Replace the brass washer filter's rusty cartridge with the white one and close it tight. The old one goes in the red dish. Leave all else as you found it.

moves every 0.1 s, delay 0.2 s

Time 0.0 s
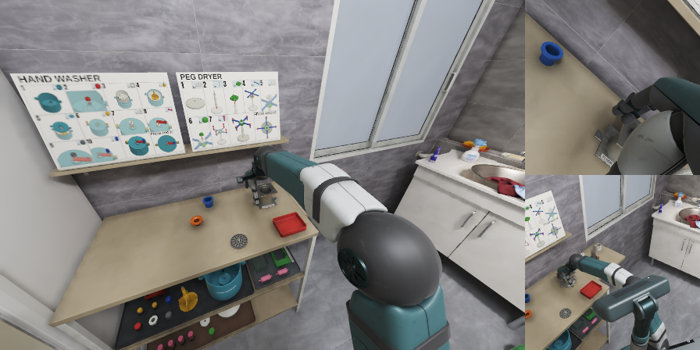C531 R487607389499600500466500594096t515488623i521606624m504606625e533546281 E514532

hold
R500498500
R500493500e500493500
R500487500e500486500
R500480500e500480500
R500475500e500478500
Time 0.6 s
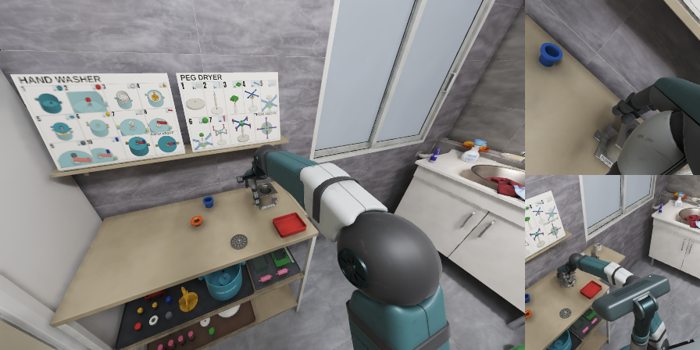C531 R487607389499600500466500594096t515488623i521606624m504606625e533547281 E514532

R500471500e500477499
R500474500e500477499
R500477500e500478500
R500479500e500478500
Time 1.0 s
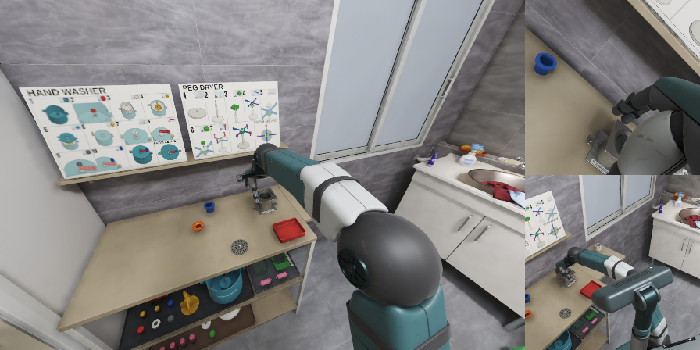C531 R487605389499600500466500594096t515488623i521606624m504606625e533548281 E514532

R501479500e500478500
R501479500e500478500
R500479500e500478500
R500478500e500478500
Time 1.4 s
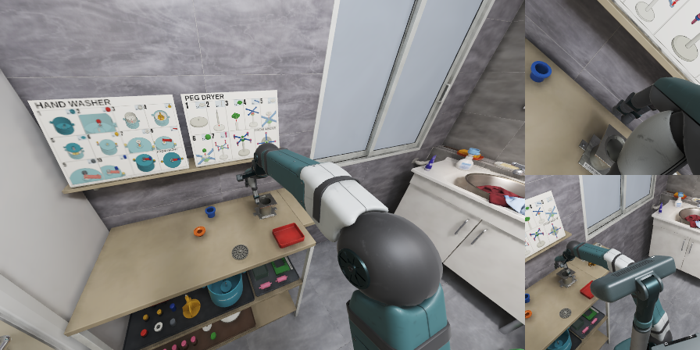C531 R487605389499600500466500594096t515488623i521606624m504606625e533548281 E514532

R500478500e500478500
R500478500e500478500
R500478500e500478500
R500481500e500478500
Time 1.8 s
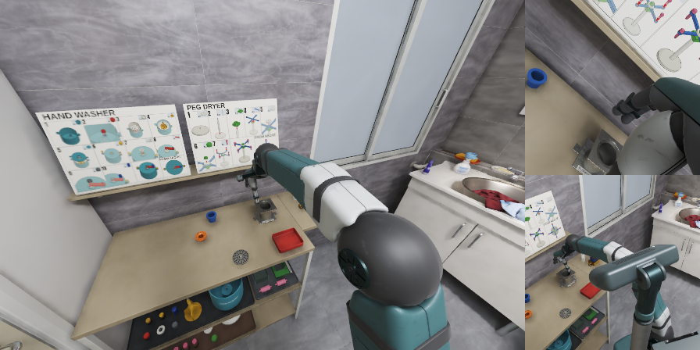C531 R487605389499600500466500594096t515488623i521606624m504606625e533548281 E514532

R500486500e500480500
R500493500e500488500
hold
hold
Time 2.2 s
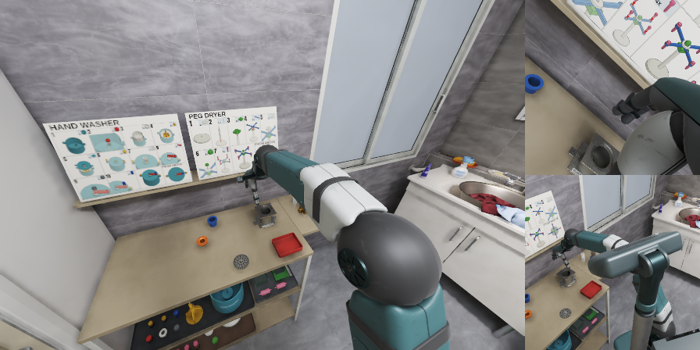C531 R487607390499600500466500594096t515488623i521606624m504606625e533547281 E514531

hold
hold
hold
B502500496
B505500489
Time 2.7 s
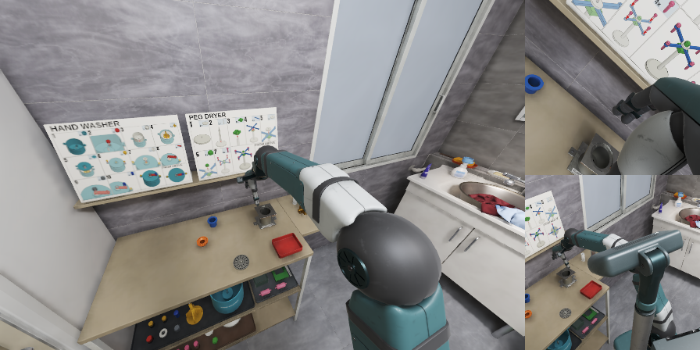C531 R487607389499600500466500594096t515488623i521606624m504606625e533546281 E514532

R501500500 B510500478
R502501501 B514500467
B518499457
R501500501 B522499449
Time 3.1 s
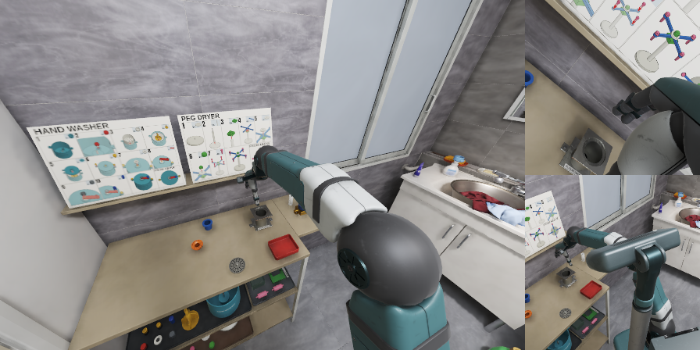C531 R488607389499600500466500594096t515488623i521606624m504606625e532546281 E514532

B526499442
R501500501 B529498435
B532498427
B534498423
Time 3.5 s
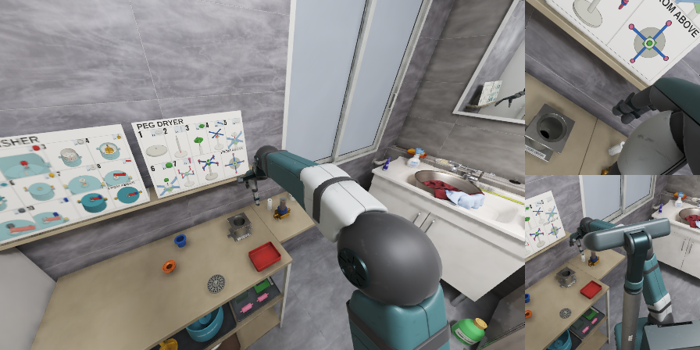C531 R488607390499600500466500594096t515488623i521606624m504606625e531546280 E514532

R501499500 B536497419
B537497415
B537497415
B537497416
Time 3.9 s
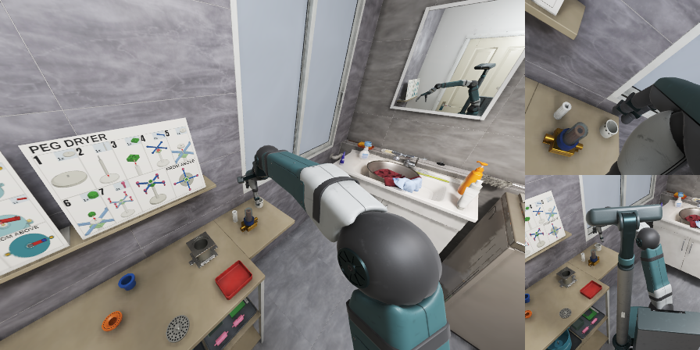C531 R488607390499600500466500594096t515488623i521606624m504606625e531546279 E514532

B537497416
B536497419
B534497423
B532497428
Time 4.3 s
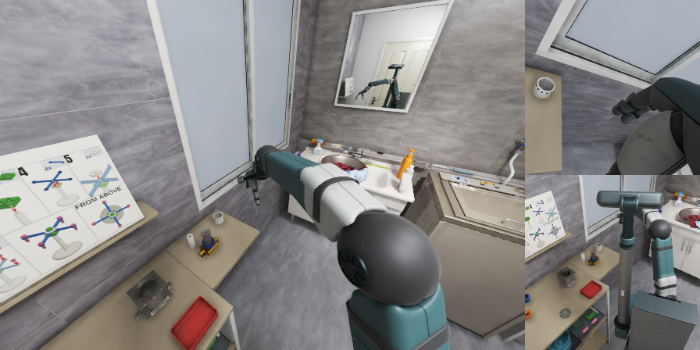C531 R488607390499600500466500594096t515488623i521606624m504606625e531546279 E514532

B530498434
B527498442
R500500499 B523498448
B519499456
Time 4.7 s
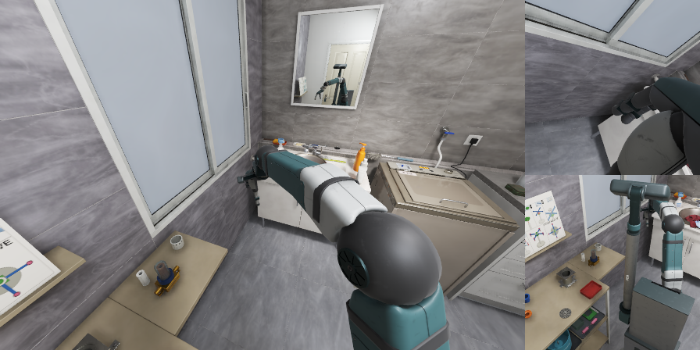C531 R488607390499600500466500594096t515488623i521606624m504606625e531546279 E514532

B515499466
R499499499 B511499476
B506499485
R499499499 B503499496
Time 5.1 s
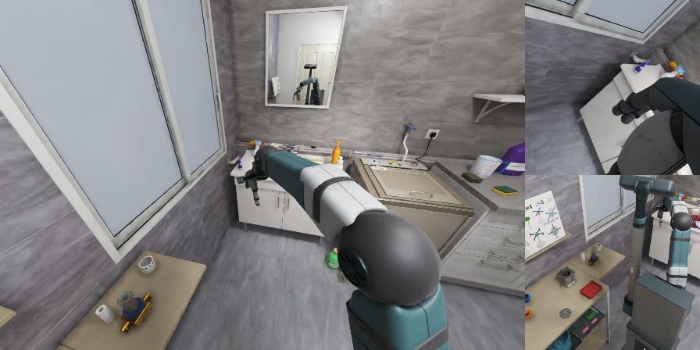C531 R488607389499600500466500594096t515488623i521606624m504606625e532546280 E514532

B505499508
R500500499 B513499521
R500501501 B521500535
B529501550
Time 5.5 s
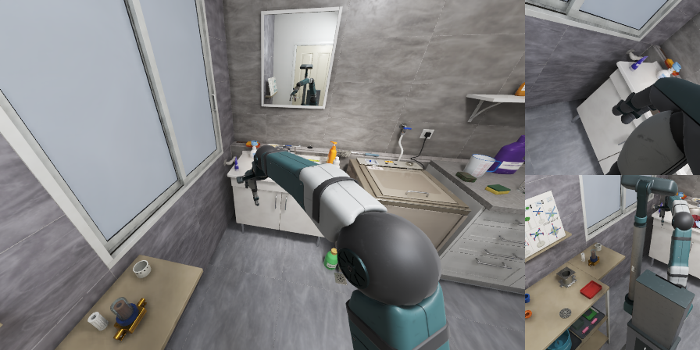C531 R487607390499600500466500594096t515488623i521606624m504606625e533547281 E514532

R499500500 B535501563
R499500499 B541502571
B545503579
R499500501 B548504585
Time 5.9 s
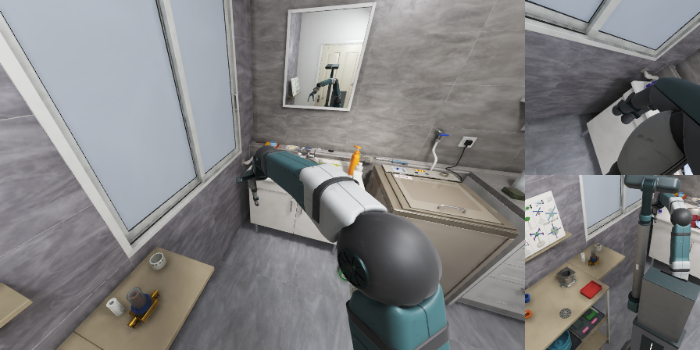C531 R487607389499600500466500594096t515488623i521606624m504606625e533546280 E514532

R498500500 B550504587
B550504586
B549504583
B546504580
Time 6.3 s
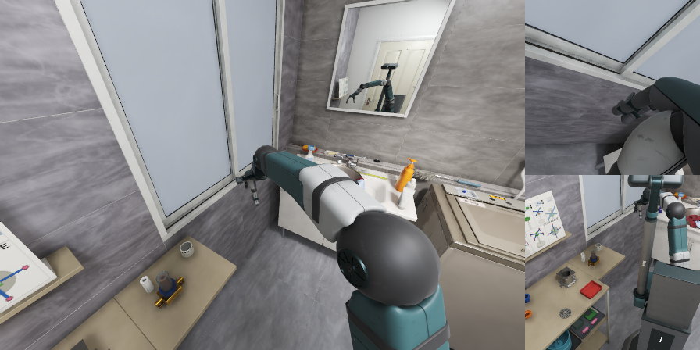C531 R487607389499600500465500594096t515488623i521606624m504606625e533546279 E514532

B543504573
B538503564
R501499499 B532503552
B525502541
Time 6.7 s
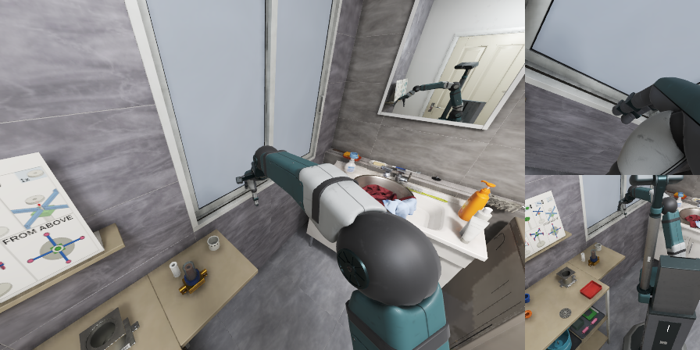C531 R487607389499600500465500594096t515488623i521606624m504606625e533546279 E514532

B517502527
R501499499 B509501513
R502500500
hold
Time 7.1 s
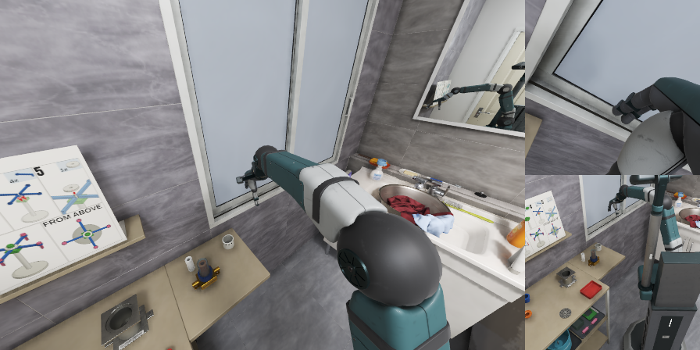C531 R487607389499600500466500594096t515488623i521606624m504606625e533546280 E514532

hold
hold
hold
E510507
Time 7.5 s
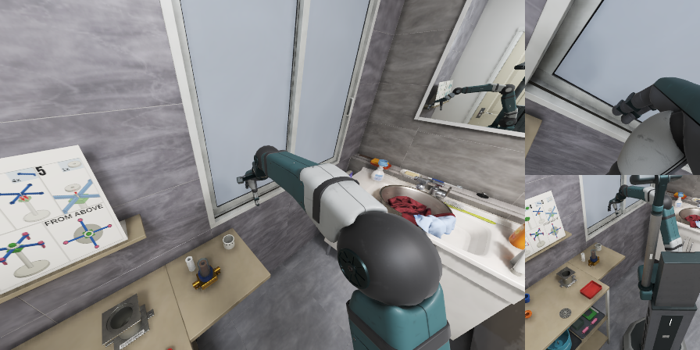C531 R487607389499600500466500594096t515488623i521606624m504606625e533546281 E514532

E534523
E567546
E601569
E623585
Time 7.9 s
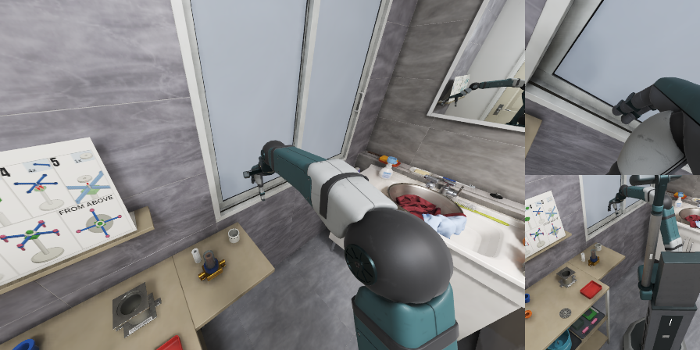C534 R498606390499600500472500596096t515488623i521606624m504606625e536545279 E518534

E631590
E620582
E594564
E558540
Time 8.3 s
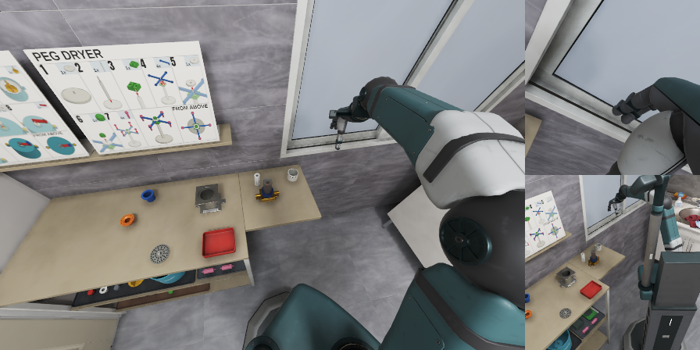C553 R574599374499600500520500598096t515488623i521606624m504606625e556538259 E546553

hold
hold
hold
hold
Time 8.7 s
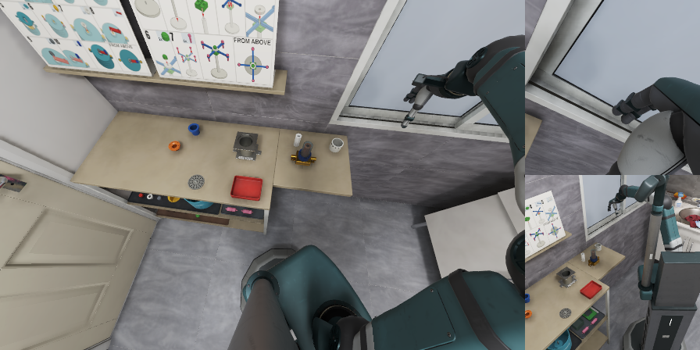C563 R608596353499600501544500590096t515488623i521606624m504606625e561535246 E561564

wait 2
R489508506497498502500
R477516512493495503500
R464524518489492504500
R457528519487491505500
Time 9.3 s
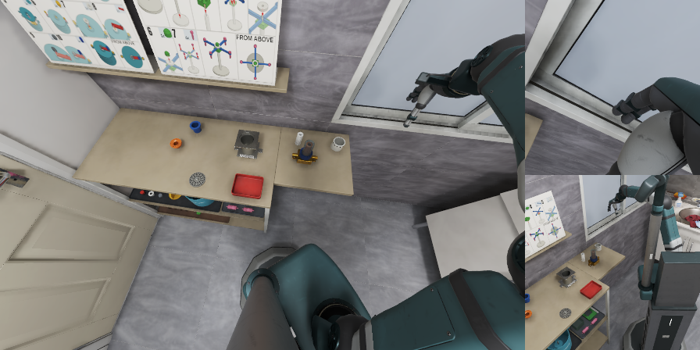C563 R607597353498600499544501590096t515488623i521606624m504606625e561536247 E561564

R452530518486491505500
R450531516486491505500
R449530512485490504500
R448530509485490504500
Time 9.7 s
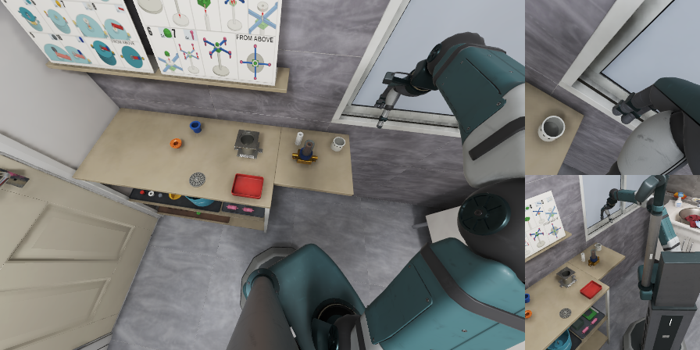C563 R591608359493598481532520592096t515488623i521606624m504606625e560542258 E561564

R448529506485490503500
R447529504485491503500
R448527501485491502500
R453525498487491502500
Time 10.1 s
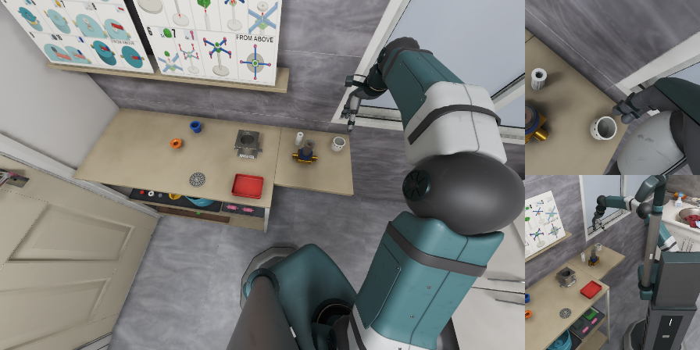C563 R570620363492591460518541589096t515488623i521606624m504606625e556551270 E561564

R464519497490493501500
R475512497493496501500
R488505498496498500500
hold
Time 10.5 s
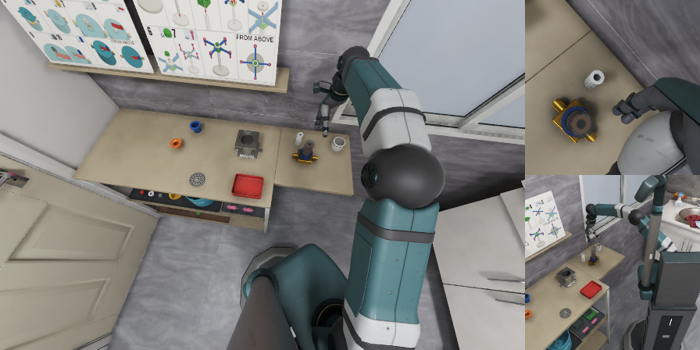C563 R552630362496582443506557582096t515488623i521606624m504606625e549561279 E561564

hold
R501500500
hold
hold
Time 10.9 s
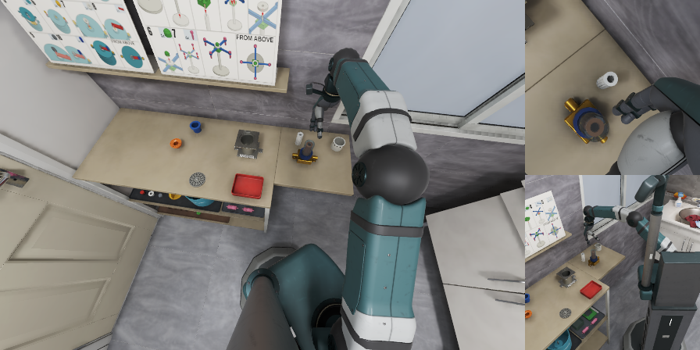C563 R548631361497580440504560580096t515488623i521606624m504606625e548563281 E561564

Rt499489496i501507497m500509499
Rt499488495
Rm500506499
Ri500504498
hold
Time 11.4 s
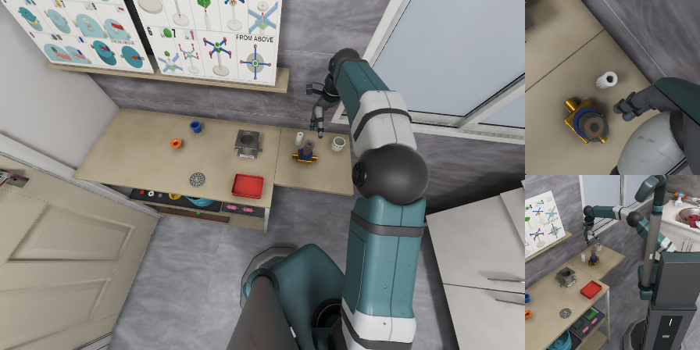C563 R548631361497580440504560580096t514480620i522609623m504613625e548563281 E561564

hold
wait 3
R499511502500521500500
R498522504500542500500
R500527504500552500500
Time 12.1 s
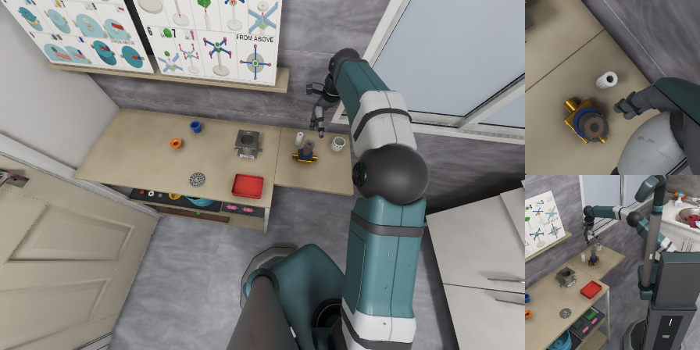C563 R548631361497580440504560580096t514476618i522610623m504615624e548563281 E561564

R501526502500552500500
R501524499500552500500
R501523499500552500500
R501522499501552500500
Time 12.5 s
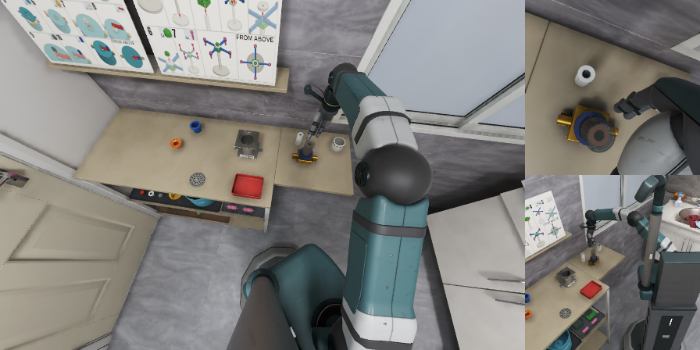C563 R547641363461580454552560560096t514476618i522610623m504615624e549563280 E561564

R501522499501551500500
R501520498500551500500
R501518498500550500500
R501517498500550500500
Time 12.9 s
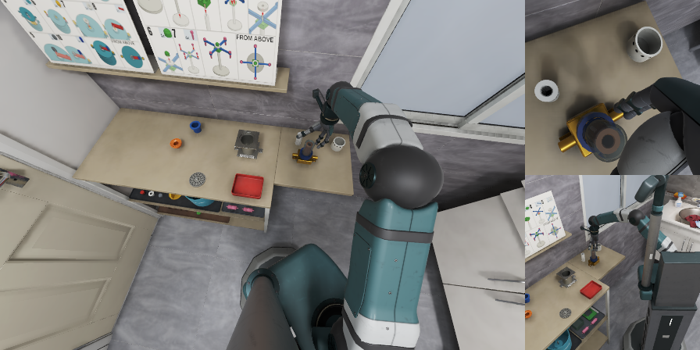C563 R546651364440580493579560510096t514476618i522610623m504615624e549560279 E561564

R500516498500550500500
R500515499500550500500
R500513499500549500500
R499510501500548500500
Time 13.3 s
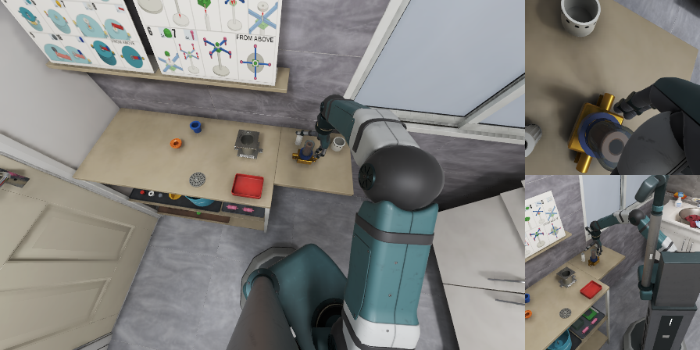C563 R547658365450580533566560456096t514476618i522610623m504615624e548559278 E561564

R498507503500545500500
R499504503500530500500
hold
Ri500505498
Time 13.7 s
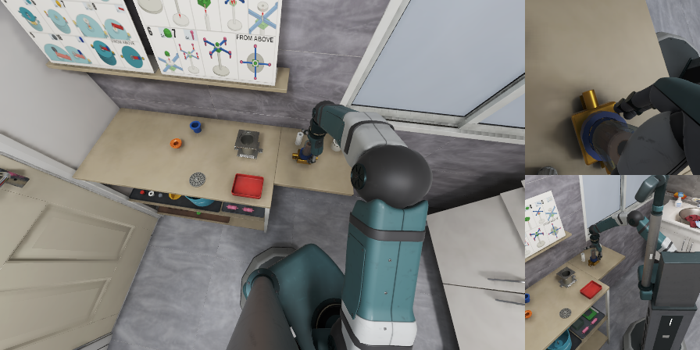C563 R548662367482580558524560424096t514476618i522610623m504615624e545561279 E561564

hold
Ri500493503m500490501
Rm500480503
Ri500483506m500478503
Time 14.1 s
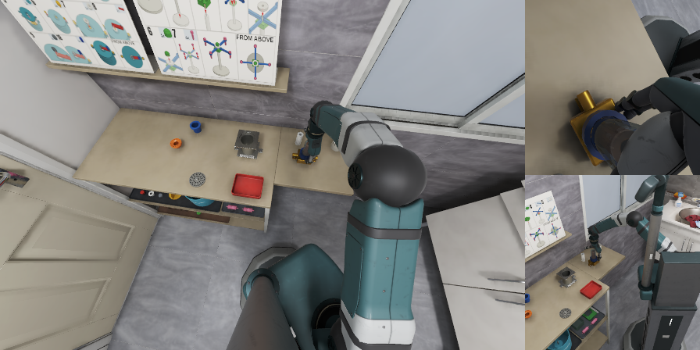C563 R548663367488580559516560422096t514476618i522613621m504615624e545561280 E561564

Ri500481505m500478501
Ri501480505m499478501
Ri501481504m499478500
Rm500478499
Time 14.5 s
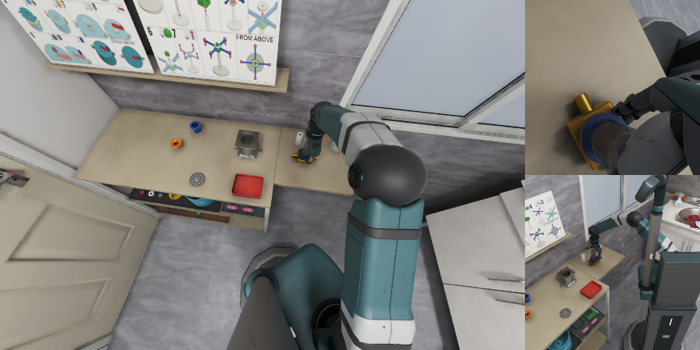C563 R548663366488581558516559421096t514476618i522602626m504603626e545561280 E561564

Ri500483503
hold
Rm500480499
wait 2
R499498508503478500500
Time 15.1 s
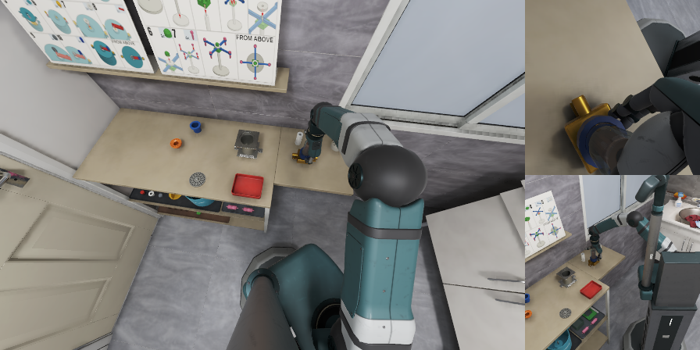C563 R548664365488581557516558420096t514476618i523598627m503598626e545561280 E561564

R498499508503456500500
R498500509502444501500
R497501509502443501500
R495500508503442501500
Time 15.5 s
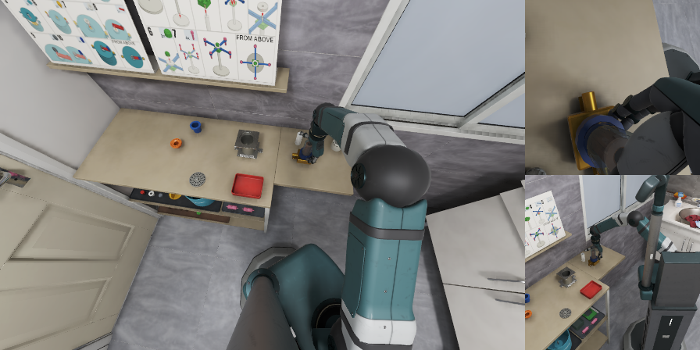C563 R547664365467581549544559432096t514476618i523598627m503596627e546561280 E561564

R494499507503442501500i500486502
R492500505503441500500
R491500503502441500500
R490500501501440500500
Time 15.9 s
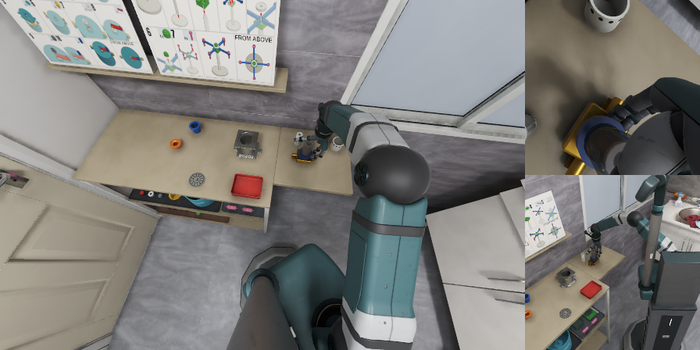C563 R547664364441580510578560484096t514476618i523596627m502595627e548563281 E561564

R490500499501440500500
R491500497500439500500
R492500495500439500500
R493500494499438500500
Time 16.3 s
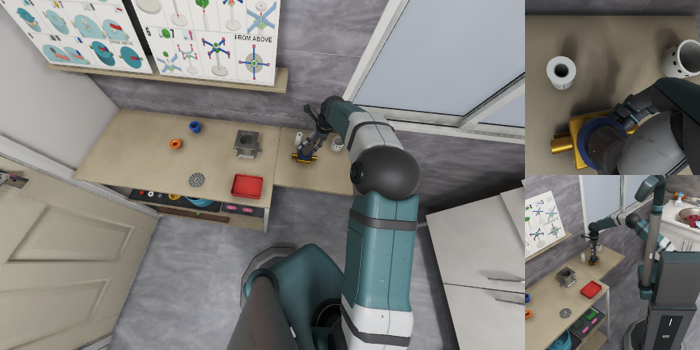C563 R547664363452580464564560549096t514476618i522596627m502596626e549568283 E561564

R496500492499438500500
R498500492498438500500
R499500491498438500500i500486502
R501500491498438500500
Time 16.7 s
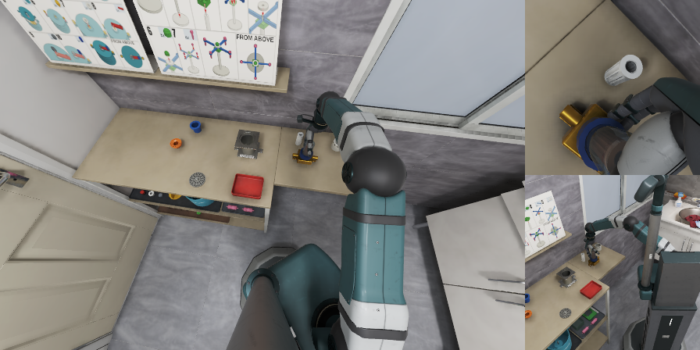C563 R548664362497581442505558581096t514476618i522596627m502595626e548572285 E561564

R503499491498438500500
R505499492497438500500
R506500493497439500500i500486502
R507500494498439500500
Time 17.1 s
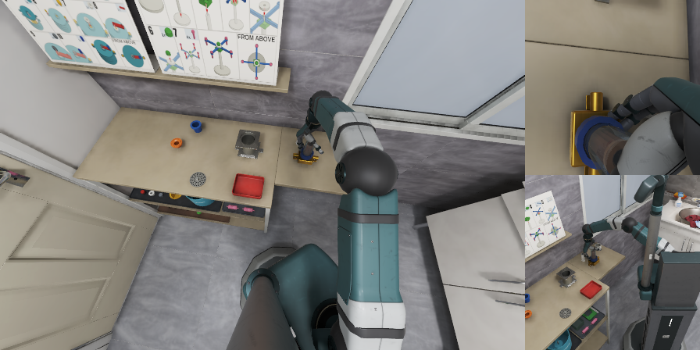C563 R550663362544581460442559556096t514476618i522597627m502595627e546573286 E561564

R508500495499439500500
R509500496498439500500
R510500498498440500500
R510499501499441500500
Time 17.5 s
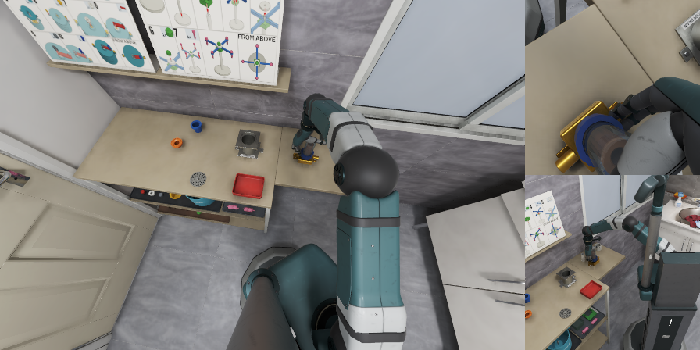C563 R550663364560580507421560493096t514476618i522598627m502595627e544569285 E561564

R510499503500441500500
R508498505501441501500
R507497507501445501500
R505497508502464501500
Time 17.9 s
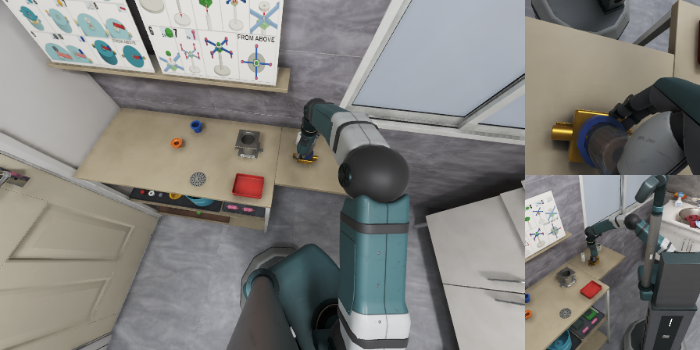C563 R550663365536581547453559435096t514476618i522597627m502596626e543565282 E561564

R503497508
R502497508503497500500i500485502
R501497509i500484502
Ri500495501m500495501
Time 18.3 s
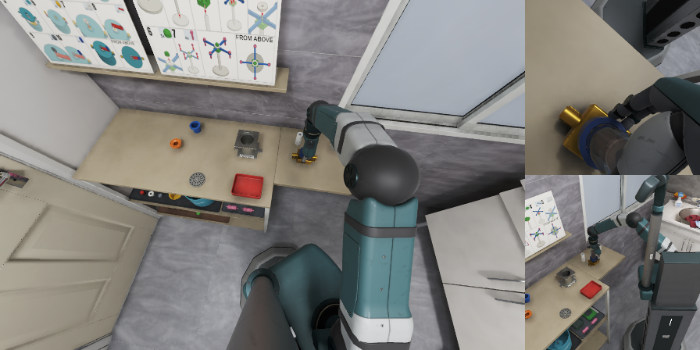C563 R549663365513581557483558420096t514476618i522597627m502596626e544562281 E561564

Ri501507498m499514499
Ri501509497m498520496
Ri501507498m498522494
R501500501i501500500m499515496
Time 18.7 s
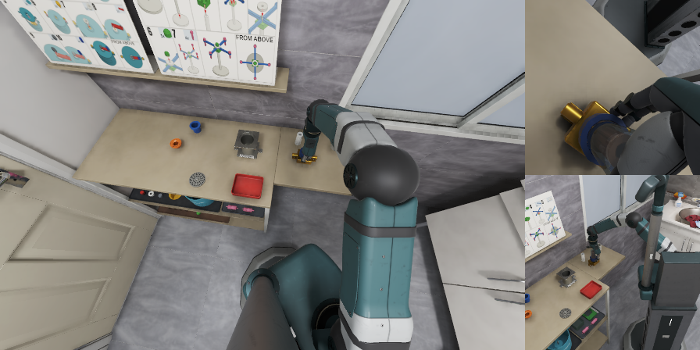C563 R549662366512581558484559421096t514476618i523604625m502606626e544562281 E561564

R501500500i499492503m500501501
R502500500i499488504m501493503
Ri498487504m501492503
Ri498487504
